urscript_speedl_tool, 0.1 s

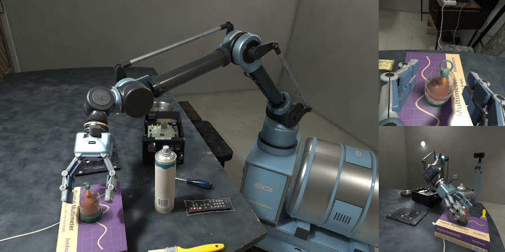R -213 495 491, 6 61 -79, -100 1 -7, 85. Camera 631, 3 50 87, 100 -7 0

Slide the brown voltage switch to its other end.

speedl(in_tool([0.053, -0.001, -0.227, 0.00, 0.00, 0.00]), a=5)
rq_move(34)
